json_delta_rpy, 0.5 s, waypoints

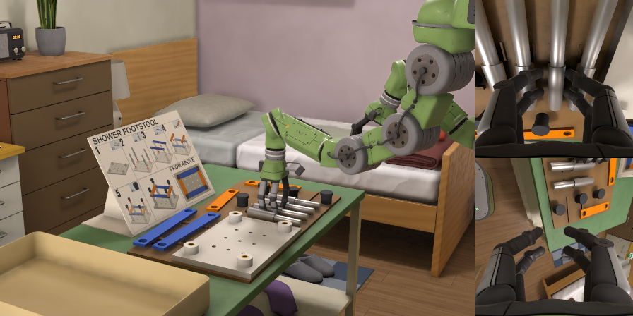R 469 -78 204, 40 13 -91, 89 18 42, 32, tips 18 -24 147, 18 24 146, -18 24 146, -18 -24 146. L 599 172 37, 1 0 -100, -35 94 0, 33, tips 18 25 147, 18 -24 146, -18 -24 146, -18 24 146. Base. Camera -691 1517 741, 70 -65 -29, -68 -73 1

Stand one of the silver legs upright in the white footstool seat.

{"right": {"position": {"x": 1.0, "y": 1.0, "z": 0.1}, "grip": 0.26, "thumb": {"thumb_x": 0.0, "thumb_y": -0.2, "thumb_z": 0.1}, "index": {"index_x": 0.0, "index_y": 0.0, "index_z": 0.5}, "middle": {"middle_x": 0.0, "middle_y": 0.0, "middle_z": 0.5}, "ring": {"ring_x": 0.0, "ring_y": 0.0, "ring_z": 0.5}}, "left": {"position": {"x": -0.7, "y": 0.0, "z": -1.6}, "rotation": {"roll": -0.4, "pitch": 0.2, "yaw": -0.5}, "grip": 0.18, "thumb": {"thumb_x": 0.0, "thumb_y": -3.0, "thumb_z": 0.0}, "index": {"index_x": 0.0, "index_y": 7.6, "index_z": 0.0}, "middle": {"middle_x": 0.0, "middle_y": 7.7, "middle_z": 0.0}, "ring": {"ring_x": 0.0, "ring_y": -2.4, "ring_z": -0.1}}}
